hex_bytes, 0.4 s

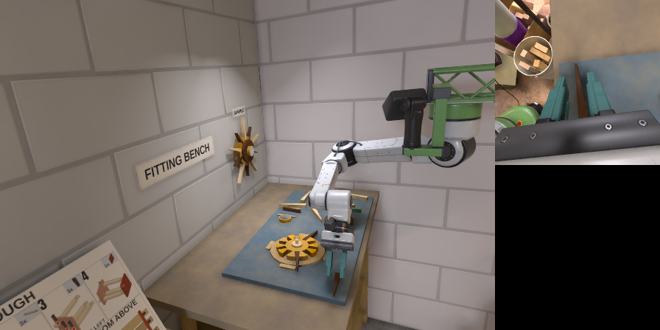R 214 610 825, -23 80 -55, -92 0 39, 29. Base. Camera 679, -3 28 96, 100 9 0

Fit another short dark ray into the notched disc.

7D37F88407FA7FB802B0A800800800
